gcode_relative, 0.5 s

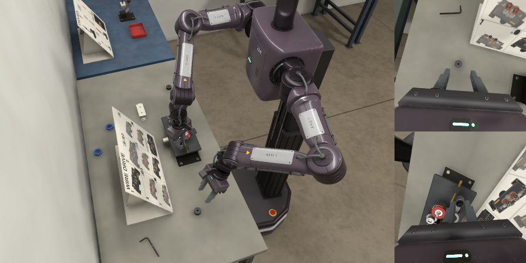R 459 69 106, 0 0 -100, 80 60 0, 22. L 407 354 121, 42 11 -90, 25 -97 0, 50. Base. Camera 551 924 1224, -12 -62 -77, -98 20 0

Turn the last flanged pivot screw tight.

T1 G91 G1 X-0.5 Y-0.1 Z0.0 A-0.1 B0.0 C32.3 S2.2
T2 G91 G1 X-0.3 Y0.3 Z0.1
